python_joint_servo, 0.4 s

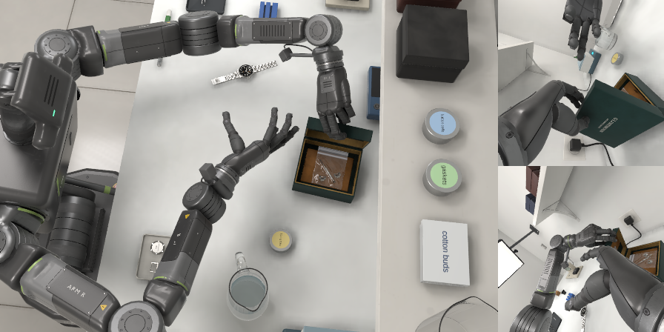R joints 116 28 -108 110 -34 -24 -142, 523 132 985, -14 99 -4, 99 14 6, 96, tips 15 -6 124, 21 100 125, 4 131 118, -17 145 97, -28 100 105. L joints 94 26 -43 48 103 -77 -92, 729 158 923, 49 -32 -81, 17 95 -27, 25, tips 15 -30 123, 24 -69 126, 6 -69 125, -10 -43 56, -22 -42 51. Torso joints 135. Camera 566 -466 2124, -3 39 -92, 99 10 1
right.servo_j([2.017, 0.488, -1.893, 1.914, -0.596, -0.416, -2.483])
right.gripper.move(0.096)
right.move_thumb(0.015, -0.006, 0.124)
right.move_index(0.021, 0.100, 0.125)
right.move_middle(0.004, 0.131, 0.118)
right.move_ring(-0.017, 0.145, 0.097)
right.move_little(-0.028, 0.100, 0.105)
left.servo_j([1.633, 0.448, -0.755, 0.831, 1.802, -1.349, -1.607])
left.gripper.move(0.025)
left.move_thumb(0.015, -0.030, 0.123)
left.move_index(0.024, -0.069, 0.126)
left.move_middle(0.006, -0.069, 0.125)
left.move_ring(-0.010, -0.043, 0.056)
left.move_little(-0.022, -0.042, 0.051)
torso.move(0.135)

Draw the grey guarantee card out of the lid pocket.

right.servo_j([1.988, 0.410, -2.015, 1.927, -0.363, -0.838, -2.541])
right.move_middle(0.004, 0.131, 0.119)
right.move_ring(-0.018, 0.145, 0.097)
left.servo_j([1.630, 0.446, -0.757, 0.826, 1.801, -1.347, -1.603])
left.gripper.move(0.010)
left.move_thumb(0.021, -0.039, 0.121)
left.move_index(0.023, -0.059, 0.123)
left.move_middle(0.006, -0.068, 0.125)
left.move_ring(-0.011, -0.043, 0.056)
left.move_little(-0.021, -0.041, 0.051)
